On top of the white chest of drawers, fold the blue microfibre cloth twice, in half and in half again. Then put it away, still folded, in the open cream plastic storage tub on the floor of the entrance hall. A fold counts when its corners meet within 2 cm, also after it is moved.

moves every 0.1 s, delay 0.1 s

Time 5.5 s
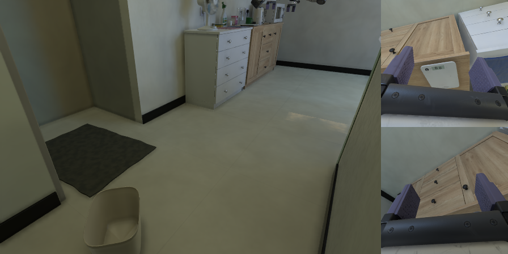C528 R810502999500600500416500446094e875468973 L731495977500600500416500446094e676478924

Re501515507 Le492504512
Re501514506 Le493505510
R500501500e500511505 L500501500e495504508
Re500508504 Le495502506
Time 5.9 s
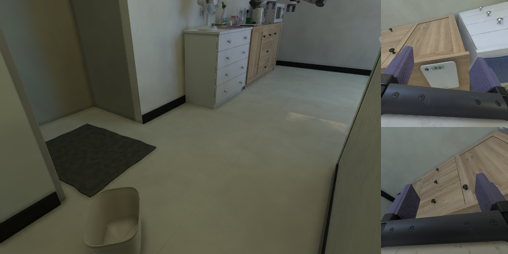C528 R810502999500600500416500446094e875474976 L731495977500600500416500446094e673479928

Re500507503 Le496501505
hold
Re500504502 Le498501503
R500501500 L500501500
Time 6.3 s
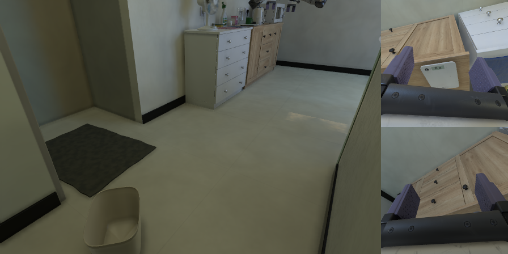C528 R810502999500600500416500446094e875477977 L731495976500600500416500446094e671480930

hold
hold
hold
R490502498500496500500e498496507 L490502499500503500500e487492497
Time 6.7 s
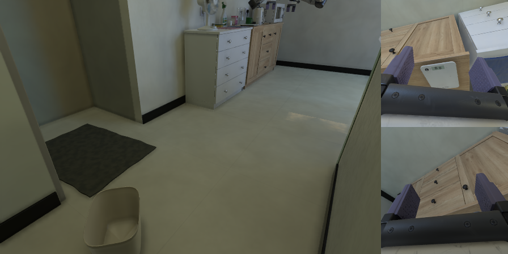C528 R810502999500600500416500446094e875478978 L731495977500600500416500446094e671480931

R479504495500491500500e495491515 L479504498500506500493e473484494
R466505493500486500500e489490522 L466505497500509500500e461475489
R460506491500483500500e482494525 L461506496500511500489e457470486
R457506490500481500500e476498526 L456506495500512500500e454465482
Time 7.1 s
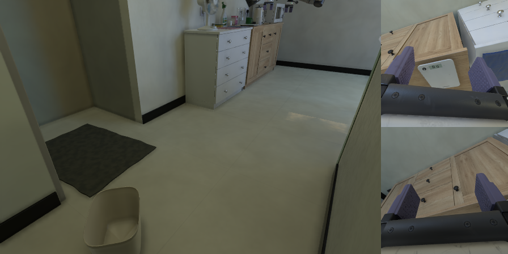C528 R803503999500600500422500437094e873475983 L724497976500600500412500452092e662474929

R456507490500481501500e473501526 L454507495500513500495e460473477
R455506490500481501500e470502525 L453507495500513500500e467484473
R457507490500481500500e467503523 L455508494499513500496
R457507489500481500500e464505520 L455508494499513500500
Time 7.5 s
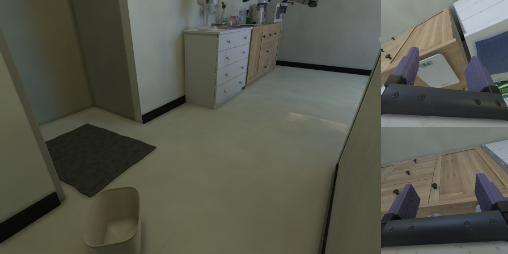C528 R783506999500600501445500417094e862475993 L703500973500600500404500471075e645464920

R456507490499481500500e463505519 L454507495500513500495
R456506490499481501500e461507516 L453507496500513500500
R456506490500481501500e460506515 L453507495500513500496
R456507489500481500500e459507512 L454508495500513500500
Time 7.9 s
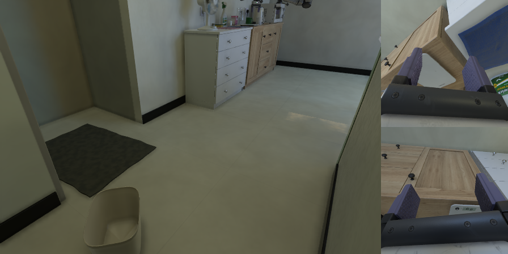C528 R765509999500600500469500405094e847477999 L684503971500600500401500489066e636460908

R456507490500481500500e458504512 L454508495500513500495
R456507490500481500500e459504509 L454507495500513500500
R457506491500482500500 L454507495500513500496
R457506490500481500500 L454507495500513500500
